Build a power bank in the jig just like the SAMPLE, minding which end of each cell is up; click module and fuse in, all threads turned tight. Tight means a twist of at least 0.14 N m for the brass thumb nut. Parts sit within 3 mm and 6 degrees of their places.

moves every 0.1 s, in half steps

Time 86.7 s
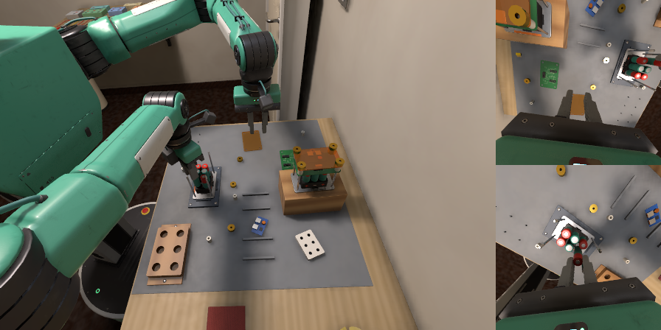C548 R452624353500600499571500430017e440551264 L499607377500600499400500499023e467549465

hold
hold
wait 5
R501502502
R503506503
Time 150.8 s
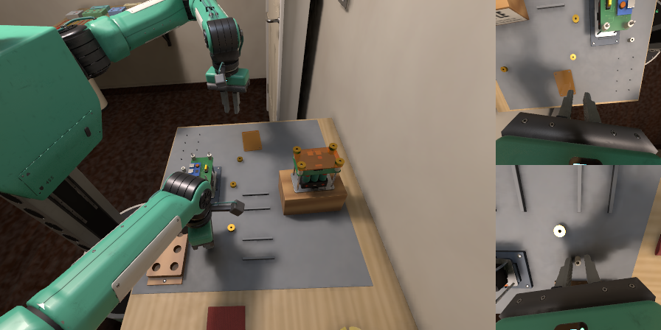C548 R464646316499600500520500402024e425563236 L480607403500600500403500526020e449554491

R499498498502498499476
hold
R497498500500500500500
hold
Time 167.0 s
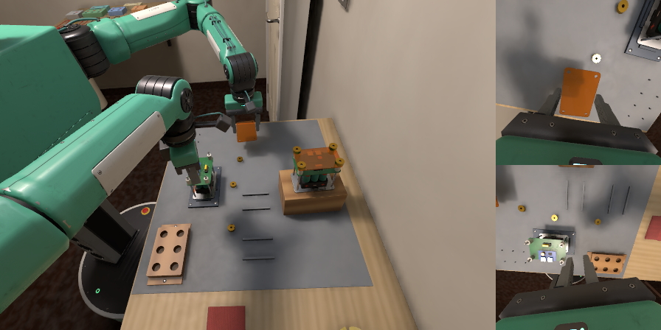C548 R460607336500600500527500404019e431542248 L488627403500600500400500494061e452561488

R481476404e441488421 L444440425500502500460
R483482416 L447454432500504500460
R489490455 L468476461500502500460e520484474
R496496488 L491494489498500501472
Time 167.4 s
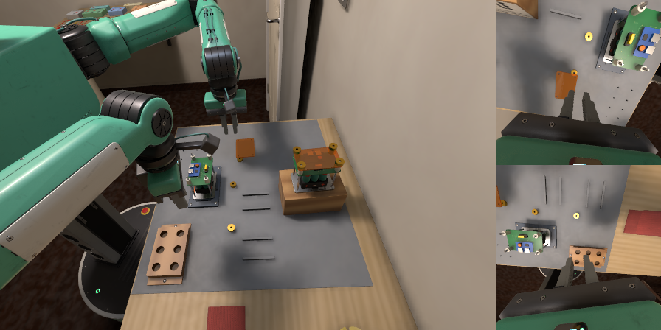C548 R457603320500600501527501404019e420540235 L478617390501600501400501495009e458556481

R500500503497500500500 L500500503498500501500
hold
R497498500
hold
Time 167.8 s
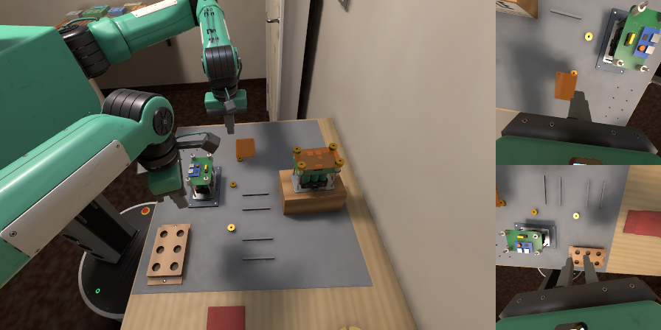C548 R457604320500600500527500404019e420540235 L479617390500600500400500495000e458556481

L504494505500500500540
L515488519497500500540
L525506534492500499540
L534546545489502499540
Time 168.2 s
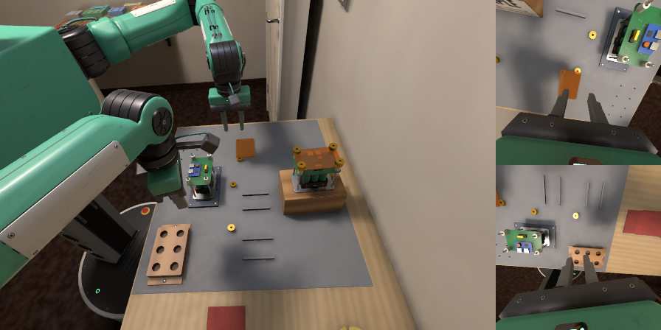C548 R457603320500600500527500404019e420540235 L481616393501600498400500496038e455557485

L533578543490502500534
L523592528490502500500
R499500498 L510580512492502499500e490530510
L503556503496500498500e500514500
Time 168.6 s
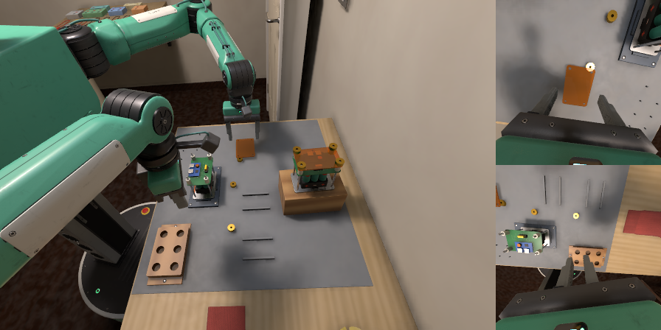C548 R457604320500600500527500404019e420540235 L488635401500599489400499497080e450565490

L499530498e503506497
L496510498e502508499
Le502504499
hold
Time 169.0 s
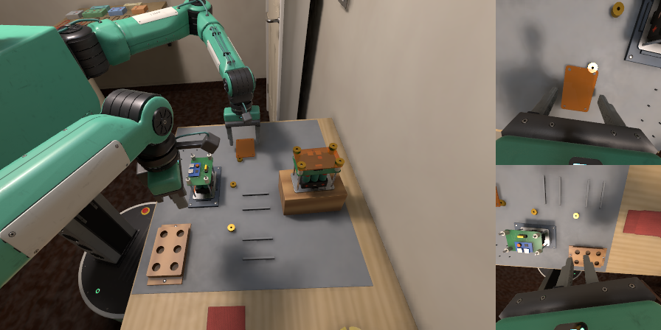C548 R457604320500600500527500404019e420540235 L488639401500599489400500497080e450566490

hold
hold
hold
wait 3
L499514496
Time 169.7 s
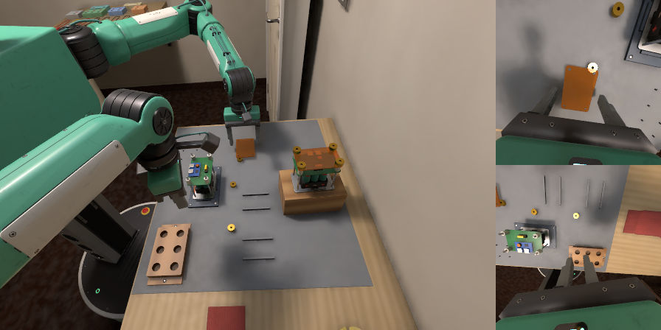C548 R457604320500600500527500404019e420540235 L488639401500599489400500497080e450566490

L498528494
L499526496
L499516498499500498500
L497506500
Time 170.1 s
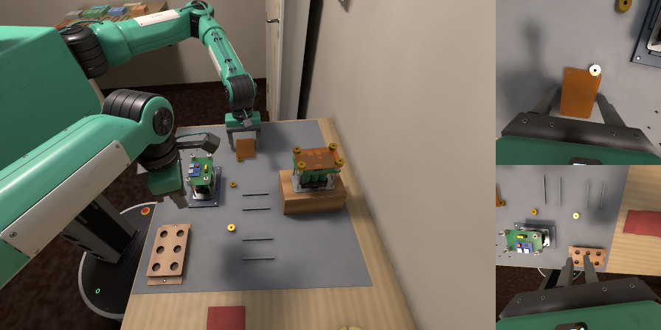C548 R457604320500600500527500404019e420540235 L488645400501599489400500497080e451568489

hold
hold
L499498498500500500460
L499498498500500500460
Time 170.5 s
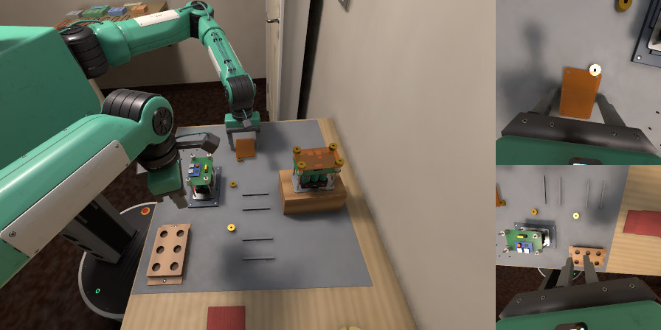C548 R457604320500600500527500404019e420540235 L488645400501599488400500497072e451568489

L497498500500500500460
L497498500500500500490
L497498500500500500490
L499498498500500500490
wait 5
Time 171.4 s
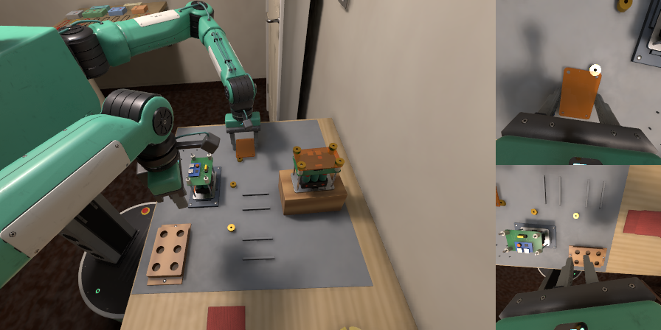C548 R457604320500600500527500404019e420540235 L488645400500599488400500497065e451569489

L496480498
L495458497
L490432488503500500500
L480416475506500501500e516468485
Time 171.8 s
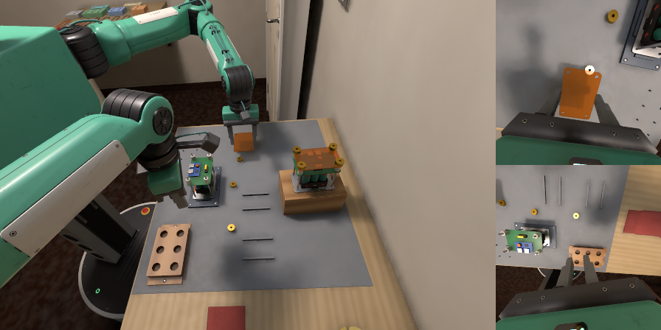C548 R457604320500600500527500404019e420540235 L486634398501599489400500497065e451566490

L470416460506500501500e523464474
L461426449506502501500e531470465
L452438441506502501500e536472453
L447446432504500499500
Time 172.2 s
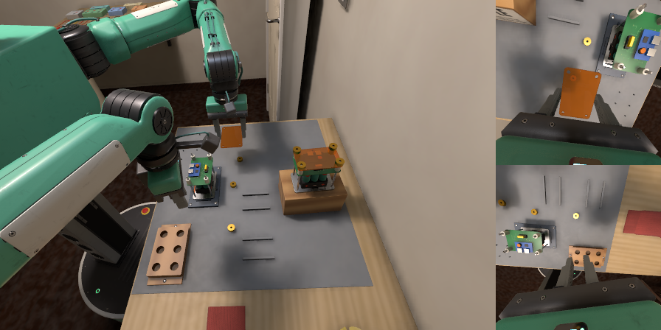C548 R457604320500600500527500404019e420540235 L477620387501600494400501498065e457558483

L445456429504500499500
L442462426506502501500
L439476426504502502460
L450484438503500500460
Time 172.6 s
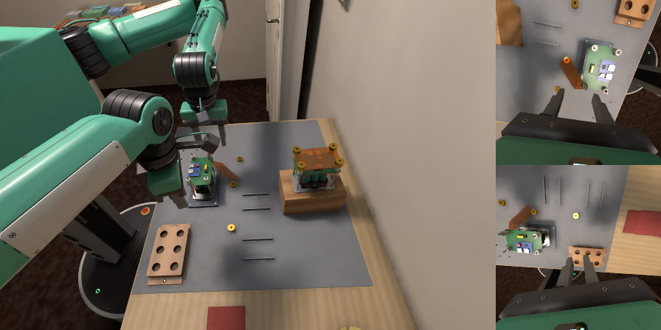C548 R457604320500600500527500404019e420541235 L465613371501600497400501498045e466554468

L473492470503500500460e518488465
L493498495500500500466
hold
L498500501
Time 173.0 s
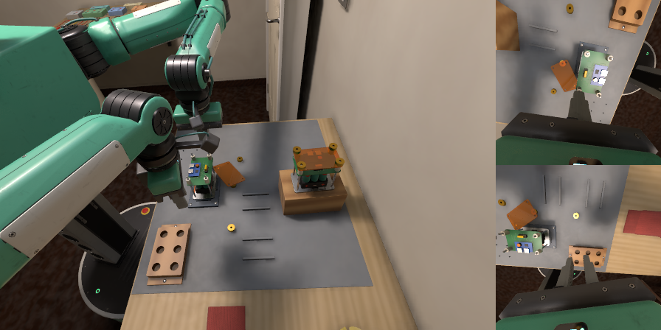C548 R457604320500600500527500404019e420540235 L464612369501600498400501498000e468552463

hold
L499498498500500500540
L507492502497510500540
L518482506494524499540
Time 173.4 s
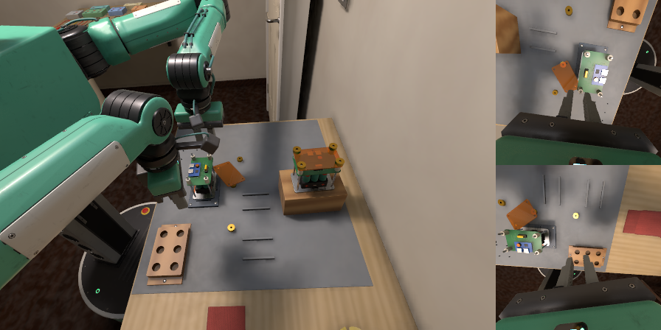C548 R457604320500600500527500404019e420540235 L465611369501600496400501504031e468552464

L536502512492544499540
L552536517488564502540
L551566518485574504540
L537582514484576505530e491552520
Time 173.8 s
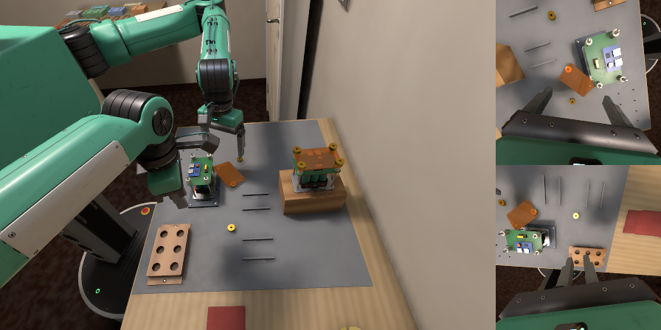C548 R457604320500600500527500404019e420540235 L475621373494599488413501550109e465560471

L520586509487574506500e495548509
L508582504489570506500e502544496
L501566502494548505500
L497542500497522503500
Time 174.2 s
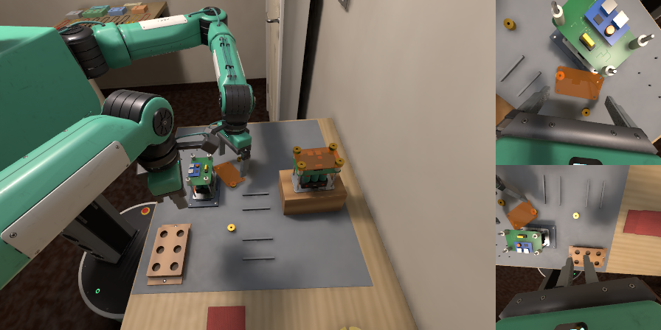C548 R457604320500600500527500404019e420540235 L478637373484598486442502581110e464569471

L497520500
hold
hold
L497498500500500500500
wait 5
L499500498
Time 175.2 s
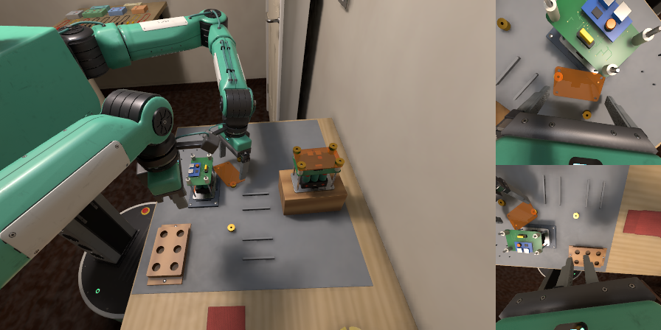C548 R457604320500600500527500404019e420540235 L477639374484598486443502582110e464570471

L496510495497500500500
L494520492
L494522492497500500500
L495518494
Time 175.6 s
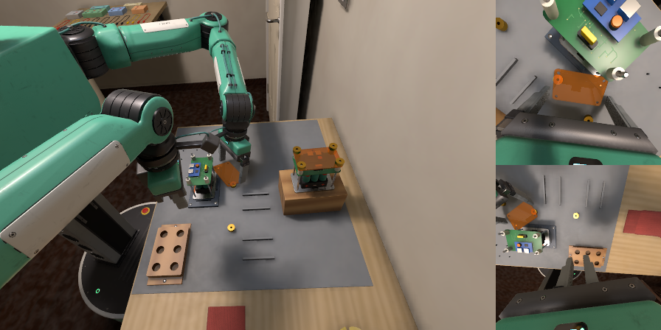C548 R457604320500600500527500404019e420540235 L477643372483597484443504582110e464573470

L496514498
L496510498
hold
L497502500500500500460
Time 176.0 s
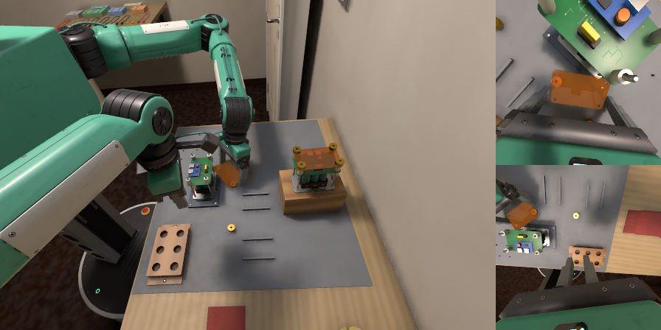C548 R457604320500600500527500404019e420540235 L477645372483597484443504582110e465574470

L497502500500500500460
L499500498499500498460
L499500496499500498490
L499500496497500500490
